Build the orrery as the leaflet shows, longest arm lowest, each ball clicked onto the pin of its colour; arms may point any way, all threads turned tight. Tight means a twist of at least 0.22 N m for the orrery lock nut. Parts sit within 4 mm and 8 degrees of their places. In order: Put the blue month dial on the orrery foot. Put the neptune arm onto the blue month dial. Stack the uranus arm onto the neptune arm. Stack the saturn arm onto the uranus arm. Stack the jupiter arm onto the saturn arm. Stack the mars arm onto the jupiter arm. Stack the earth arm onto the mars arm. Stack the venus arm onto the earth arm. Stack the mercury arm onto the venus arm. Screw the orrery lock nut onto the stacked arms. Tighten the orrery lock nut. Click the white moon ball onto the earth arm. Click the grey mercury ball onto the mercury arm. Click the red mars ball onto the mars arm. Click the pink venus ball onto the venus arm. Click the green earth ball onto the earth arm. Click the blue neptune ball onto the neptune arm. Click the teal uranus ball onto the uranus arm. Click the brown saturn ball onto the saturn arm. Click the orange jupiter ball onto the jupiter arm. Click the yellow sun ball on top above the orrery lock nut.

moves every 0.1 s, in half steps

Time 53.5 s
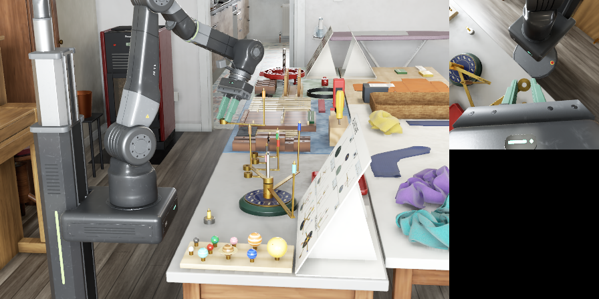C517 R495620734462587467435500576027e447523716

R517454454500536500500
R518464450498536500500
R520472449498534500500
R520478449500534500500
R520486449500536500500
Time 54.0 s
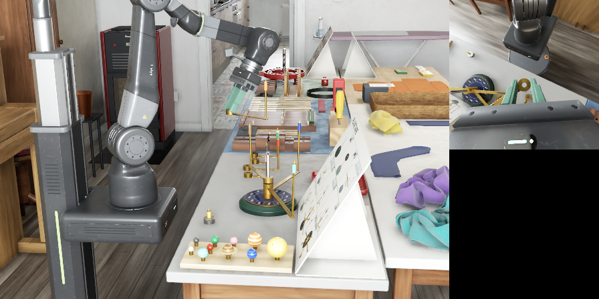C517 R501611721453587482464499593027e446523710

R520492449498536500500
R520494449498536500500
R520498449498534500500
R522502449498534500500
R522504451500536500500
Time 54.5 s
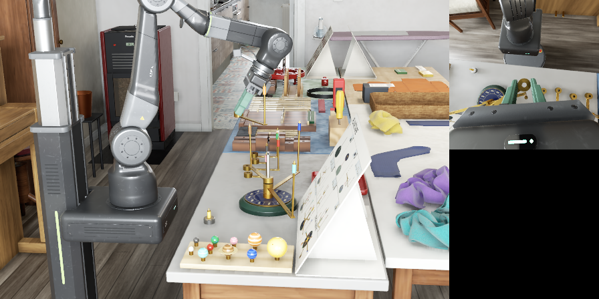C517 R507610707449586499497500600027e451523705

R522504451500536498500
R522504449498536498500
R522506449498534500500
R523508447500534500500
R525508445500536500500
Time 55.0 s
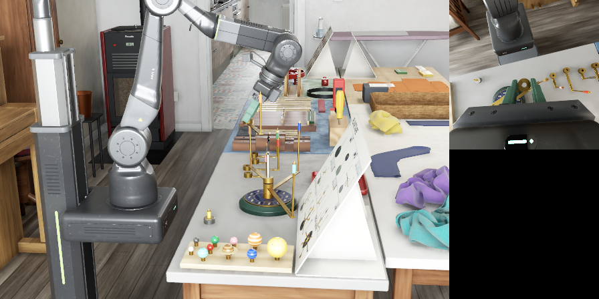C517 R512612694452586514528500596027e457525700

R525508445498536500500
R525508443498536500500
R526512441500536500500
R528514438500534500500
R531520436498534500500
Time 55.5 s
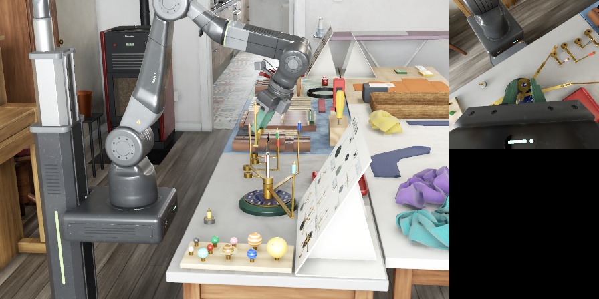C517 R521616677460586531561500579027e465528692

R528526442498530500500
R516532462498518500500
R506532485
R500520498498502500500
R498506500
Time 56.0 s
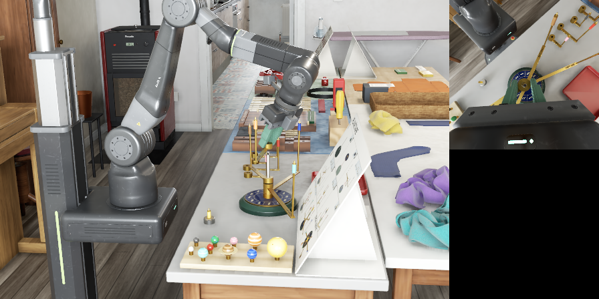C517 R525623668465586536572500569027e472531686

hold
hold
hold
hold
R497498504
hold
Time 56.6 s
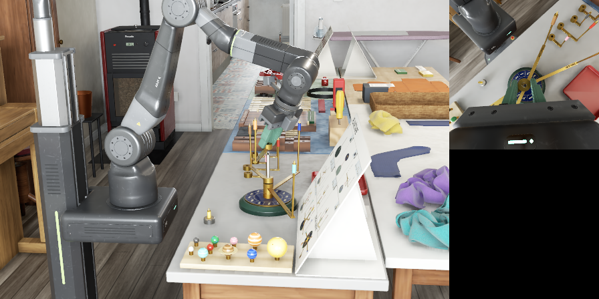C517 R525623668465587536573500569027e472531686

hold
R498498502
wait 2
R500508500
R500518498
R500526498502500500500
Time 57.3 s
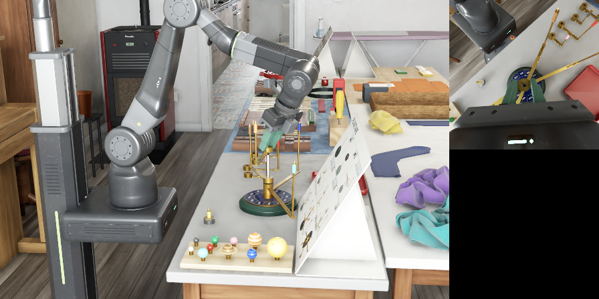C517 R525626668465586536572500569027e473532686

R500532500
R498548502
R498564502
R498562502
R498548502
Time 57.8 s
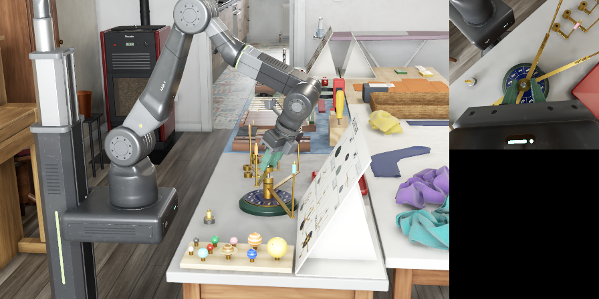C517 R526641668465586537572500569027e479536683

R498536502
R498526502
R498514502
hold
R498500502
R498496502
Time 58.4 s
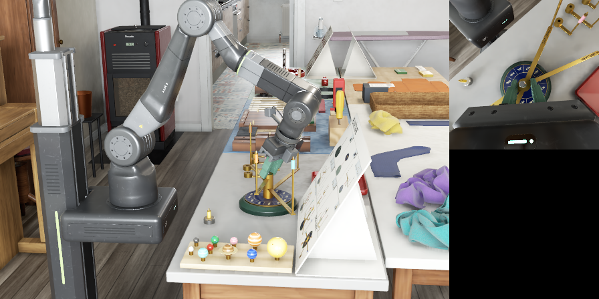C517 R526645668465586537572500569027e482537683

hold
hold
hold
R498498502500500500513
hold
hold
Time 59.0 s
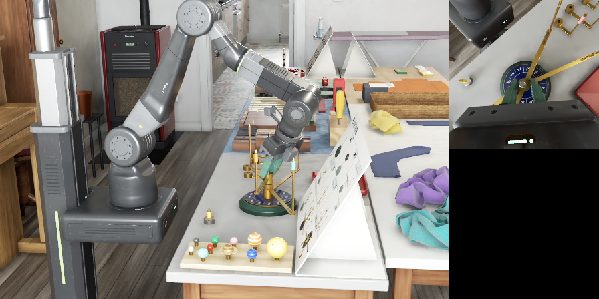C517 R526644668465586537572500569027e482537683

hold
R498500502
hold
hold
hold
R498476502
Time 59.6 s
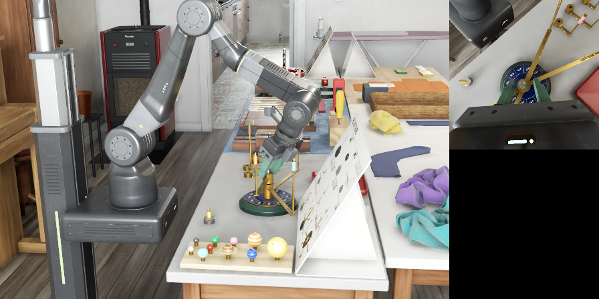C517 R525645668465586537572500569040e482537683

R498450502
R497424508
R495408515500504500500
R493402533500514500500
R491408553500526500500
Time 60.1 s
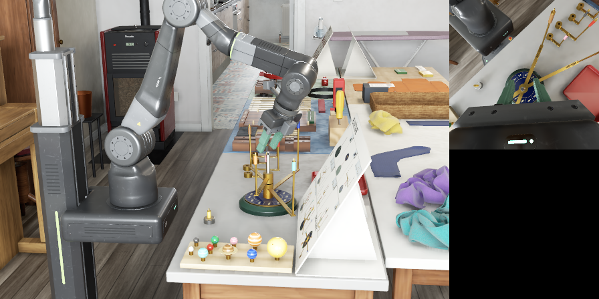C517 R525624671467586538576500565040e471531687

R488424573500532500500
R486444589500534500500
R482464596500536500500
R482480598502536500500
R484492597502536500500
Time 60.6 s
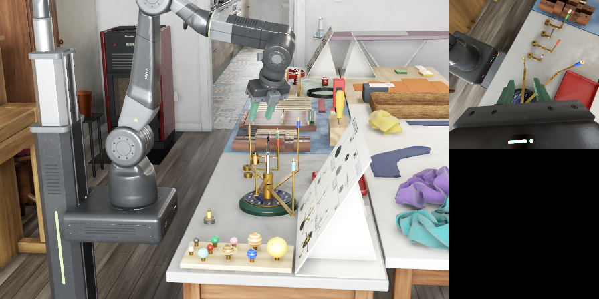C517 R521611695481587546592500538040e451523696

R487502595500536500500
R485508593500538500500
R485514591500538498500
R486520589500536498500
R486526589502536500497
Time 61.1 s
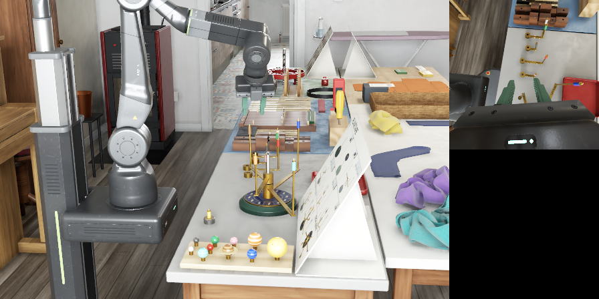C517 R518613720498587549600500505040e436521701

R488534587502538500500
R489544583500538498500
R488560577500536498500
R489574569500536498500
R493588556500534500500
